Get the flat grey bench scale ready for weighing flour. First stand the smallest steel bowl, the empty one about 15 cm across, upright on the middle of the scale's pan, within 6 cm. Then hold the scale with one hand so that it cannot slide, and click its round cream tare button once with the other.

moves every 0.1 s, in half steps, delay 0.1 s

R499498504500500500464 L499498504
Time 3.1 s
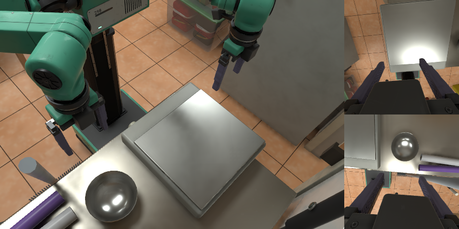C557 R465635318500600500429500430080e399590352 L548638368500600500429500429080e546589442

R500510507497494500500
R500532510494484501500
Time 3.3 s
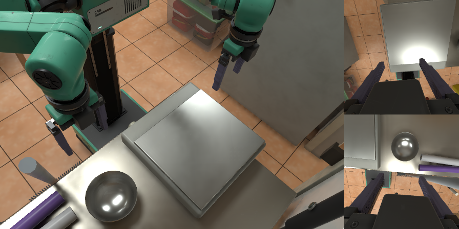C557 R465635318500600500429500429077e399590352 L548638368500600500429500429080e546589442

R500558513490470503500e488532496
R501580518488458503500e484548495
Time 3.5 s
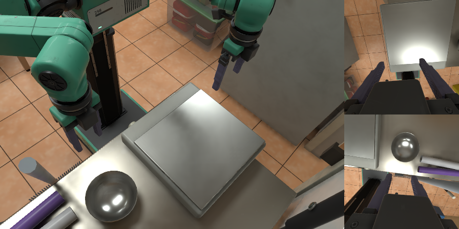C557 R465640319500600497435498424044e398591352 L548638368500600500429500429080e546589442

R503592522485452504500e482556497
R502596524485450504500e482550501
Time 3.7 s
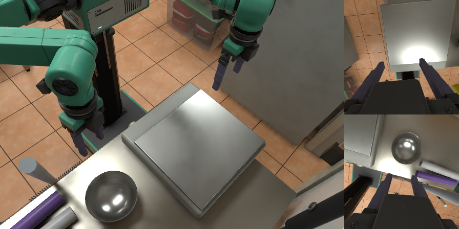C557 R465650320499600492450493414044e396597351 L548638368500600500429500429080e546589442

R502596524485450504500e480546503
R503596522483452502500
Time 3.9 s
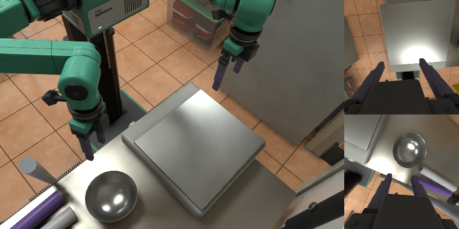C557 R465661323499599486467487407044e394602351 L548638368500600500429500429080e546589442

R502594521483452502500
R504592518483452502500
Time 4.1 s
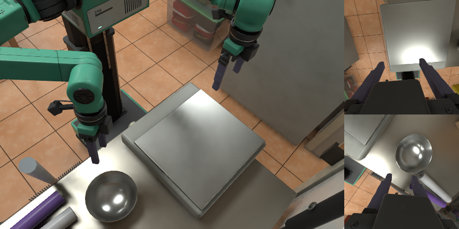C557 R466672325501598480485480403044e392607352 L548638368500600500429500429080e546589442

R506584509486456502500
R506574499488460503500
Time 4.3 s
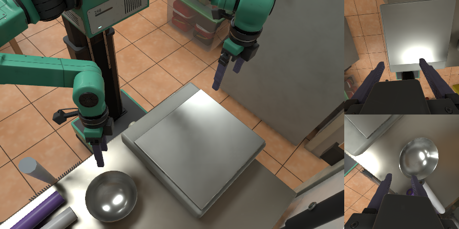C557 R466682326503597475503475403044e391609353 L548638368500600500429500429080e546589442

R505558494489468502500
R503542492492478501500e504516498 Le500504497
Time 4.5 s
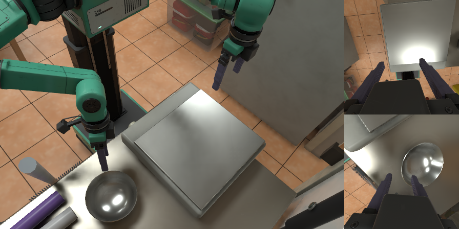C557 R467689326506596472517471406044e392611352 L548638368500600500429500429080e546589442

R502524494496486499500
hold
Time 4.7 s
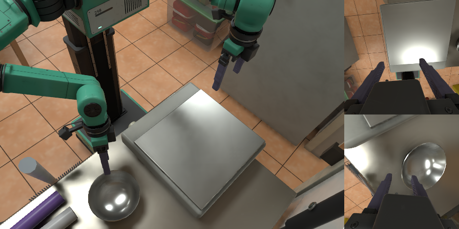C557 R467694325507595470524469408044e393612352 L548638368500600500429500429080e546589442

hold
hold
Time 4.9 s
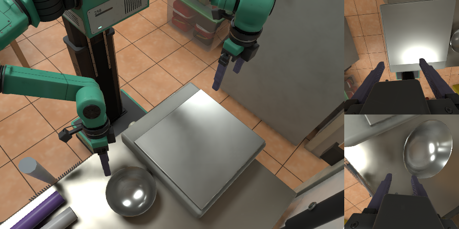C557 R467694324508595470525468408044e392613352 L548638368500600500429500429080e546589442

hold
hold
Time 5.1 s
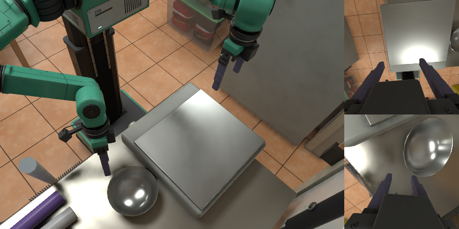C557 R467694324509595470525468408044e392613352 L548638368500600500429500429080e546589442

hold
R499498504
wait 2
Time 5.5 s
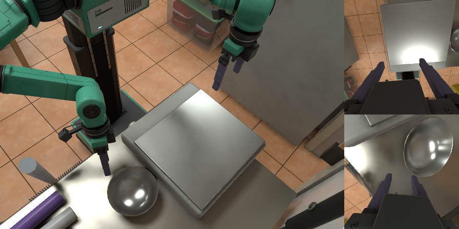C557 R467694325509595470525468408044e392613352 L548638368500600500429500429080e546589442

R500498503
R508494503499490502500
R515492504499478502500
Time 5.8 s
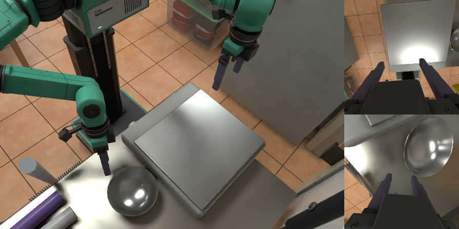C557 R467694325508595470525468408044e392613352 L548638368500600500429500429080e546589442

R522492507500466500500
R530494507500458500500
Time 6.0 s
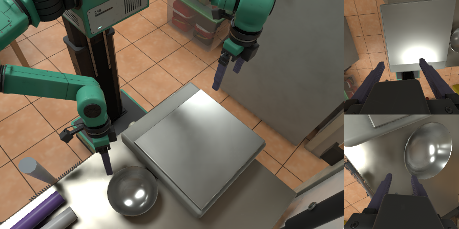C557 R469693325510595470532468411044e393613352 L548638368500600500429500429080e546589442

R529500505498460499500
R526510502498470499500
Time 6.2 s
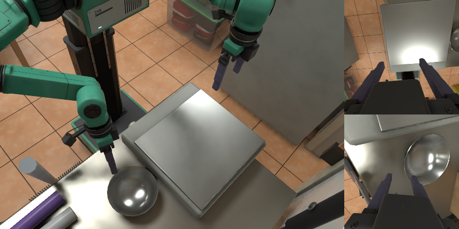C557 R472693325514595472546469417044e393613352 L548638368500600500429500429080e546589442

R518528496500484500500
R513540492
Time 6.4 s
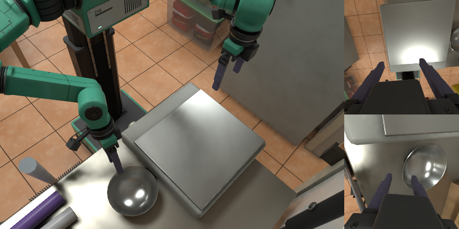C557 R475694325518595474555468423044e394613351 L548638368500600500429500429080e546589442

R509538492
R506528495498500499460
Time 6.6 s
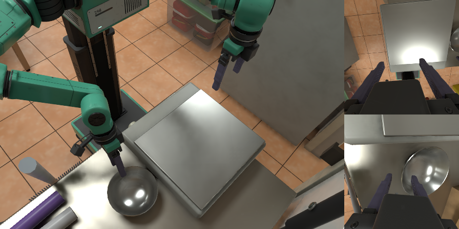C557 R476699324518595474557469424044e397613350 L548638368500600500429500429080e546589442

R504516498498500499460
R500506500500500500460
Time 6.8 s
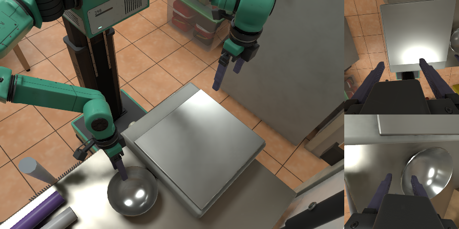C557 R477702323518595474557468424044e399614349 L548638368500600500429500429080e546589442

R499500502500500500483
hold
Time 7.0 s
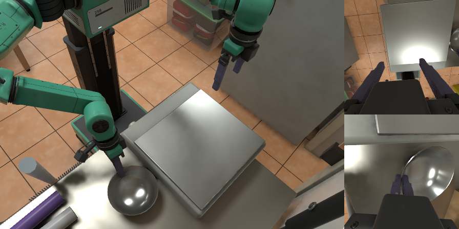C557 R477703323519595474557468424003e399614348 L548638368500600500429500429080e546589442

hold
hold
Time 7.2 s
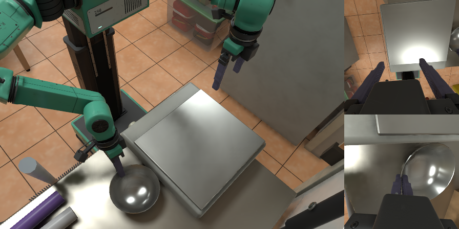C557 R477703323519595474557468424002e399614348 L548638368500600500429500429080e546589442

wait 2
R500496503 L500496503
R500486503e504486498 L500486503e498484499
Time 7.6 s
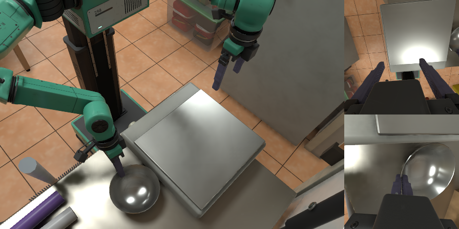C557 R477703323519595474557468424002e399614348 L548638368500600500429500429080e546589442

R500470503500500500500e504470498 L500470503e498468499
R500454503e501458498 L499456504e500460497
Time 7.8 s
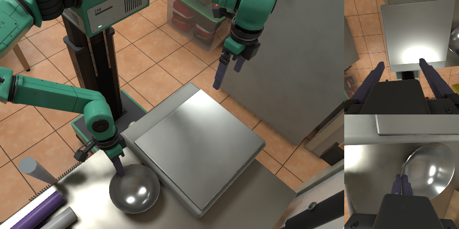C557 R477701323518595475557469424002e399614348 L549636367500600500429500429080e546588442

R498444503e499454502 L498446506e498456496
R499440504e497452500 L498442506e495452496
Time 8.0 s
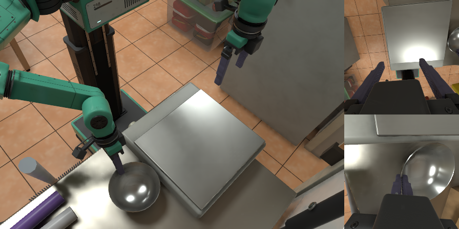C557 R477696323519595475557469424002e399609348 L548630367500600500429500429080e546584442

R500450503e501456498 L499454504e497458498
R500458500e504460498 L500462503e500464497
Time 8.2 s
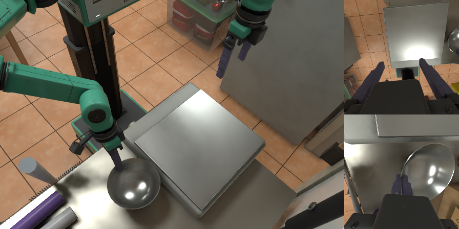C557 R477690323519595474557468424002e399604349 L548624368500600500429500429080e546578442

R502454501e503458500 L500458503e498460496
R500456503e503460500 L500458503e498460496
